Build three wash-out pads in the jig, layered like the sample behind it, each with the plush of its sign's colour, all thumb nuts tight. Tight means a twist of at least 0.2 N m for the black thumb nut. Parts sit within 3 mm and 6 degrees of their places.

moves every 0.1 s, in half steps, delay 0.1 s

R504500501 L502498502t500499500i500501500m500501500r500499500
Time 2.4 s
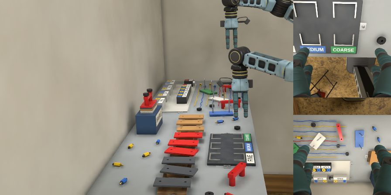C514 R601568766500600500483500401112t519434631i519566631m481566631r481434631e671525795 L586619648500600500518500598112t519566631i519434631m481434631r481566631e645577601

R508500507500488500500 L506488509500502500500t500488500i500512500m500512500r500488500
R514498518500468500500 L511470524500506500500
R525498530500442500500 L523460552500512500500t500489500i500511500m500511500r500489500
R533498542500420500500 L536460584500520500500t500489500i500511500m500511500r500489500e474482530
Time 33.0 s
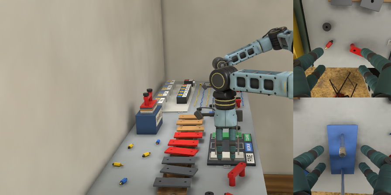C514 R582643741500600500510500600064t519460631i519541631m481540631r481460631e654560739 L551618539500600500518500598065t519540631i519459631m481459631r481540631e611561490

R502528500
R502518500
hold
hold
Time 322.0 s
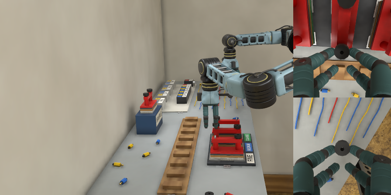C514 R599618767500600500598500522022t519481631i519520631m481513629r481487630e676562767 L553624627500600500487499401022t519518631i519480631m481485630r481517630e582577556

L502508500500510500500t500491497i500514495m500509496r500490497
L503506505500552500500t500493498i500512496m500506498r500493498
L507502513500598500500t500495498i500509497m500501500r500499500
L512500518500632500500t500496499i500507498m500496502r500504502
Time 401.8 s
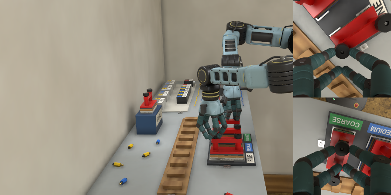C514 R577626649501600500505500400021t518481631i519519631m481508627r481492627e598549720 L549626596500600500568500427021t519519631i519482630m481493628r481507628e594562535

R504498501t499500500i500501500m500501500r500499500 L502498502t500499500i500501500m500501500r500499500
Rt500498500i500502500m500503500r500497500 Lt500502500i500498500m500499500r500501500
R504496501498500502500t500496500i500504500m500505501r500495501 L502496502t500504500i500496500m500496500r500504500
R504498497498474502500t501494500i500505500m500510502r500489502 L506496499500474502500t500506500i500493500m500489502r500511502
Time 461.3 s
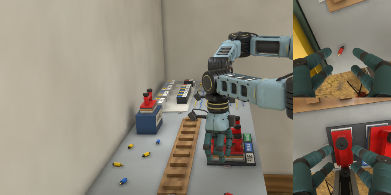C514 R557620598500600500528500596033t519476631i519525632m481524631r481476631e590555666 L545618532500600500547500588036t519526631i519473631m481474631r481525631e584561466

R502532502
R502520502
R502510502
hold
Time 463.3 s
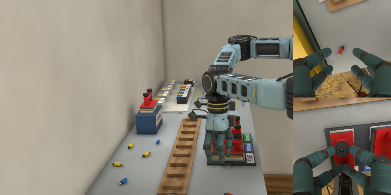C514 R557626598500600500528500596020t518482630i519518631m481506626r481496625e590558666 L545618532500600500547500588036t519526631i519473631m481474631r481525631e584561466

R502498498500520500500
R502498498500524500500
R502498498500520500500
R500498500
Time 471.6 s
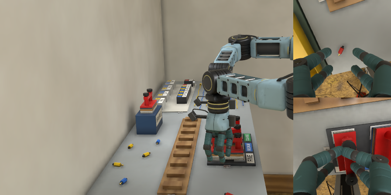C514 R557624597499600500529501596000t519496627i519506622m481524631r481477631e590558666 L545618531500600500547500588036t519526631i519473631m481474631r481525631e584561466

Rt500509496i500490496
Rt500515493
Rt500521489
Rt500505497i500516508m500499500r500501500
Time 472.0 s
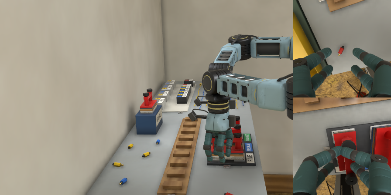C514 R557624597499600500529501596000t519495628i519505623m481524631r481477631e590558666 L545618531500600500547500588036t519526631i519473631m481474631r481525631e584561466

R504508509t500471503i500522508m500503500r500497500
R504502509t500467503i500522508
R504496507t500474502i500525508
R503492505t500493500i500525507m500501500
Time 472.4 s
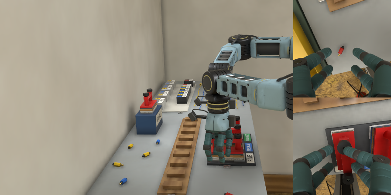C514 R557624597500600500530500595025t519471631i519512626m481526631r481475631e590558666 L545618532500600500547500588036t519526631i519473631m481474631r481525631e584561466

R503490504t500504500i500524506
R502486502t500506500i500505501
R502484500i500496500
R502484502
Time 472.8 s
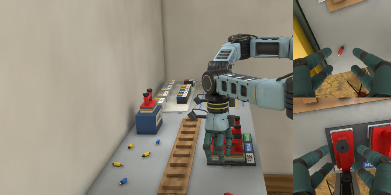C514 R557622598500600500530500595046t519472631i519533632m481526631r481474631e590557666 L545618532500600500547500588036t519526631i519473631m481474631r481525631e584561466

Rt500501500i500495499
Ri500497499
hold
hold
R503500504500484500500
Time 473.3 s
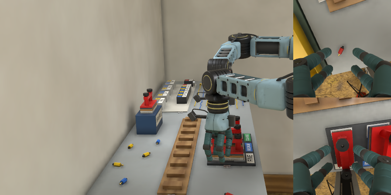C514 R557621598500600500530500595037t519473631i519527631m481526631r481474631e591557666 L545618532500600500547500588036t519526631i519473631m481474631r481525631e584561466

R503502505500470500500
R504502509500458500500
R504504509500454500500
R502502510500452500500e503494505
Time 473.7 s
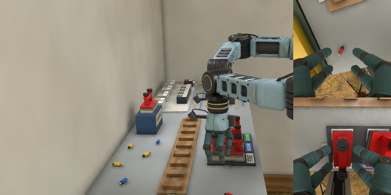C514 R557621598501600500513500599037t519473631i519527631m481526631r481474631e591557666 L545618532500600500547500588036t519526631i519473631m481474631r481525631e584561466

R502504510500452500500
R502508510500456500500
R504514507500464500500
R503520505500478500500
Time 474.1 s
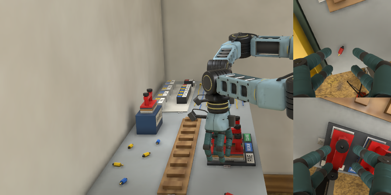C514 R557622600501600500485500599037t519473631i519527631m481526631r481474631e591556667 L545618532500600500547500588036t519526631i519473631m481474631r481525631e584561466

R503522504
R502518502
R504510501
hold
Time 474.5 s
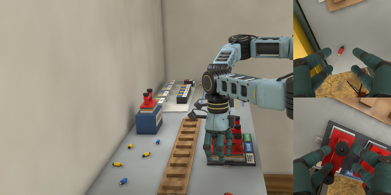C514 R557626600501600500479500598037t519473631i519527631m481526631r481474631e591558667 L545618532500600500547500588036t519526631i519473631m481474631r481525631e584561466

hold
hold
Rt500508500i500492500
Rt500516500i500491500
Rt500516499i500491500
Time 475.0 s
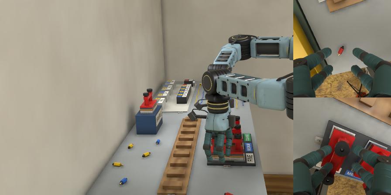C514 R557626600501600500479500598031t519477631i519524631m481526631r481474631e591558668 L545618532500600500547500588036t519526631i519473631m481474631r481525631e584561466

Rt500516498i500490500
Rt500518497i500490500
R501500504t500518496
Rt500517495i500487497
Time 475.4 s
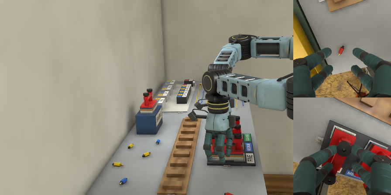C514 R557626600500600500479500598020t519486633i519523633m481526631r481474631e591558668 L545618531500600500547500588036t519526631i519473631m481474631r481525631e584561466

R499502506500500500500i500485496
R499504506t500514495i500483496
hold
hold
R501504504500508500500
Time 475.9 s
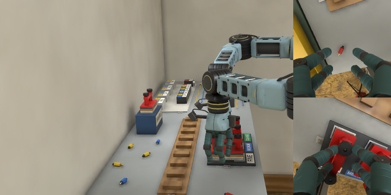C514 R558625600500600500478500598020t518488633i519524634m481526631r481474631e591558668 L545618531500600500547500588036t519526631i519473631m481474631r481525631e584561466

R501502504500514500500
R500502502500520500500
R500502502500520500500
hold
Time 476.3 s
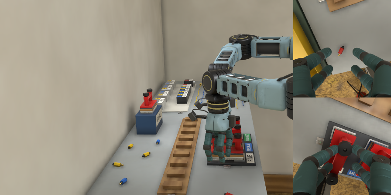C514 R557625600500600500484500599020t518488634i519523634m481526631r481474631e591558668 L545618531500600500547500588036t519526631i519473631m481474631r481525631e584561466

hold
hold
hold
R501504504500510500500
R500504502500516500500
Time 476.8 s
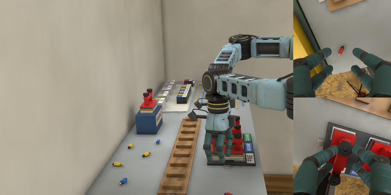C514 R557625599500600500490500599019t518488633i519524634m481526631r481474631e591558667 L545618531500600500547500588036t519526631i519473631m481474631r481525631e584561466

hold
hold
R501502504502504498500
hold
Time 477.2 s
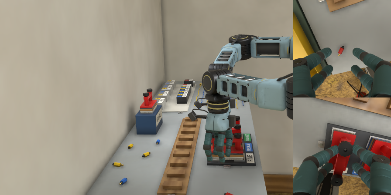C514 R557625599500600500496500600019t517488633i519524634m481526631r481474631e591558667 L545618531500600500547500588036t519526631i519473631m481474631r481525631e584561466

hold
R501504504500508500500
R501504504500512500500
R501504504500512500500
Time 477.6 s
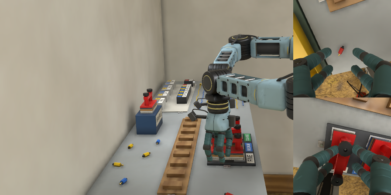C514 R557625599501600500497500600019t517488633i519524634m481526631r481474631e591558667 L545618531500600500547500588036t519526631i519473631m481474631r481525631e584561466

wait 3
Rt501507498i500491498
Rt501500500i500501500
Rt500498500i500502500m500502500r500498500
Rt500496499i500505499m500505500r500495500
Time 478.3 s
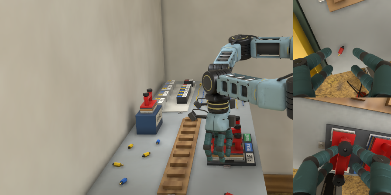C514 R557625599500600500502500600021t517487634i519524634m481526631r481474631e591558667 L545618531500600500547500588036t519526631i519473631m481474631r481525631e584561466

Rt501486498i500508498m500511500r500489500
Rt501476496i500516497m500522500r500478500
Rt502471495i500512498m500517500r500483500
Rt501484498m500509500r500491500
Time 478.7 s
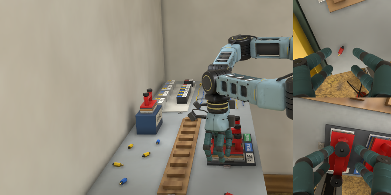C514 R557626599501600500502500600041t518474632i519531633m481536631r481465631e591558667 L545618532500600500547500588036t519526631i519473631m481474631r481525631e584561466

Rt500496500i500502499m500499500r500501500
Rt500504502m500493500r500507500
Rt500504501
hold
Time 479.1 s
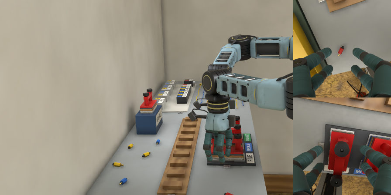C514 R557626599501600500503500600063t518459631i519539631m481543631r481457631e591558667 L545618532500600500547500588036t519526631i519473631m481474631r481525631e584561466

hold
hold
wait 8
R502474502t500488500i500512500m500512500r500488500 L520482498t500512500i500489500m500488500r500513500
R502448502t500476500i500524500m500524500r500476500 L536462495t500524500i500477500m500476500r500524500
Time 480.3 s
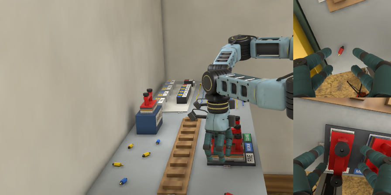C514 R557626599501600500503500600061t519461631i519539631m481539631r481461631e591558667 L545618532500600500547500588037t519526631i519473631m481474631r481526631e584561466

R505420505t500477501i500525500m500526500r500474500 L551444489t500534500i500466500m500465500r500535500
R511408512500502502500t500485500i500519499r500481499 L559438488t500530499i500470500m500470500r500529500
R525414534500508500500t500492499i500510499 L561438489t500519499i500478499m500478499r500522499
R539426559500514500500 L561438489
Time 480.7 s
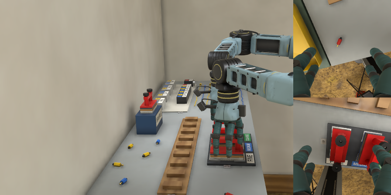C514 R558613600500600500503500600111t519437632i519564631m481564632r481436631e592554668 L553609530499600500547500588103t519561631i519442632m481442632r481558632e588559463

R554448583500520500500 L557442490500500498500
R563464597500522500500 L549448492r500502500
R568472602500524498500 L534464495
R569476604500526498500e594494580
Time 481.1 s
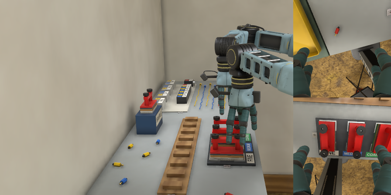C514 R567604614499600500514501599112t519434631i519566631m481566631r481435631e601550680 L562600528499600500547500588112t519566631i519434631m481434631r481566631e594557459

R569476604502526498500
R568478600502524498500
R559482586502520498500
R546486566502516498500
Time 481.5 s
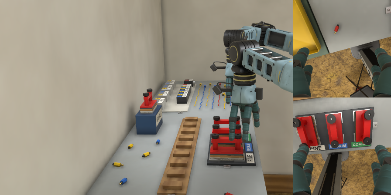C514 R578599631499600499529501596112t519434631i519566631m481566631r481435631e619549694 L563598528500600500547500588112t519566631i519434631m481434631r481566631e594556459

R527492539502510498500
L502500500
R505500503
hold
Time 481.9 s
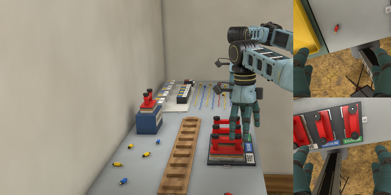C514 R582598638500600500534500594112t519434631i519566631m481566631r481435631e629551698 L563598528500600500547500588112t519566631i519434631m481434631r481566631e594556459

hold
hold
hold
hold
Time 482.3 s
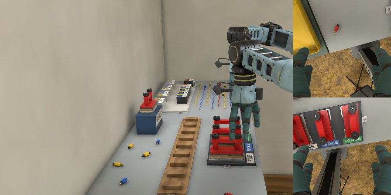C514 R583598638500600500534500594112t519434631i519566631m481566631r481435631e629551698 L563598528500600500547500588112t519566631i519434631m481434631r481566631e594556459

hold
hold
hold
hold
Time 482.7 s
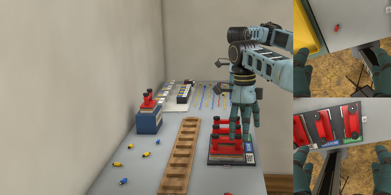C514 R582598638500600500534500594112t519434631i519566631m481566631r481435631e629551698 L563598528500600500547500588112t519566631i519434631m481434631r481566631e594556459

hold
hold
